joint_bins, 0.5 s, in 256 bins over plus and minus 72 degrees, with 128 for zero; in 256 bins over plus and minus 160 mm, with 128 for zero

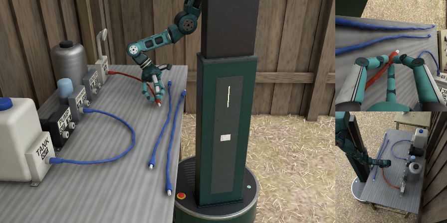R joints -95 18 57 19 -111 -47, -84 299 45, -72 -11 -68, -47 80 37, 14, tips 0 -16 151, 11 7 149, -15 9 151. Torso joints 828. Base. Camera -1341 427 686, 86 -12 -49, -15 -99 -3

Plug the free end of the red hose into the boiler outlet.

129 125 135 131 127 128 0 128 130 127 126 127 126 130 125 126 128 128 128 128
